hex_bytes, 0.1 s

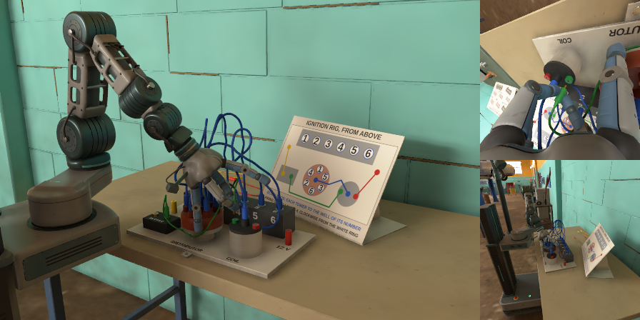R -25 408 1070, 61 79 -1, 2 0 100, 7, tips 0 -12 156, 110 0 150, 0 14 157, -98 0 156. Base. Camera 529, -1 27 96, 100 2 0

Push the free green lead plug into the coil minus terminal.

83C7E98257C482280AFFF800800800800800800800800800800800800800800800
